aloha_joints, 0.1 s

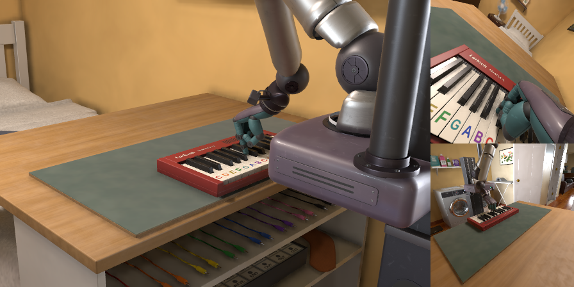R joints -1 51 -35 124 -53 -46 43, 448 -147 52, 1 1 -100, 100 -1 1, 0, tips 21 43 80, 18 42 122, 6 44 75, -10 40 66, -22 39 60. Torso joints 728. Base. Camera -356 820 496, 65 -69 -32, -72 -69 3
[-0.013, 0.884, -0.614, 2.163, -0.923, -0.800, 0.742, 0.00, 0.021, 0.043, 0.080, 0.018, 0.042, 0.122, 0.006, 0.044, 0.075, -0.010, 0.040, 0.066, -0.022, 0.039, 0.060, 0.728, 0.000, 0.000, 0.000]

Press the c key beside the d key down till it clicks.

[-0.003, 0.916, -0.610, 2.155, -0.904, -0.809, 0.723, 0.00, 0.021, 0.044, 0.080, 0.016, 0.054, 0.126, 0.007, 0.043, 0.075, -0.010, 0.040, 0.066, -0.022, 0.039, 0.060, 0.727, 0.000, 0.000, 0.000]
